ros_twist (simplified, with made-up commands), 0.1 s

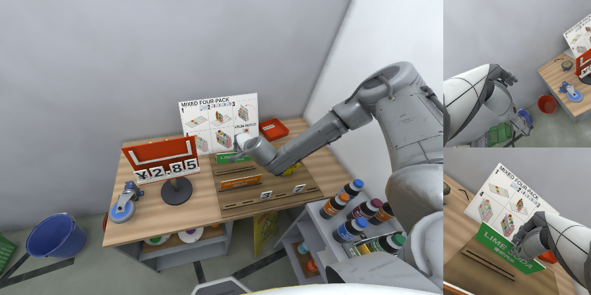R 626 -196 994, 21 0 -98, 98 0 21, 0, tips 17 42 134, 24 57 135, 7 56 135, -11 55 132. L 419 530 1414, 0 0 -100, -100 0 0, 104, tips 9 10 133, 25 -112 135, 7 -113 135, -11 -113 131. Base. Head -12 48. Camera 132 -15 1608, 65 -14 -75, -21 -98 0

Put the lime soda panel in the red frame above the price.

right_twist: {linear: {x: 0.001, y: 0.040, z: 0.069}, angular: {x: -0.03, y: -0.07, z: 0.00}}
right_gripper: {position: 0.000}
right_thumb: {thumb_x: 0.000, thumb_y: 0.000, thumb_z: 0.000}
right_index: {index_x: 0.000, index_y: 0.000, index_z: 0.000}
right_middle: {middle_x: 0.000, middle_y: 0.000, middle_z: 0.000}
right_ring: {ring_x: 0.000, ring_y: 0.000, ring_z: 0.000}
left_twist: {linear: {x: 0.000, y: 0.000, z: 0.000}, angular: {x: 0.00, y: 0.00, z: 0.00}}
left_gripper: {position: 0.104}
left_thumb: {thumb_x: 0.000, thumb_y: 0.000, thumb_z: 0.000}
left_index: {index_x: 0.000, index_y: 0.000, index_z: 0.000}
left_middle: {middle_x: 0.000, middle_y: 0.000, middle_z: 0.000}
left_ring: {ring_x: 0.000, ring_y: 0.000, ring_z: 0.000}
cmd_vel: {linear: {x: 0.000, y: 0.000}, angular: {z: 0.00}}
head: {pan: 0.00, tilt: 0.00}
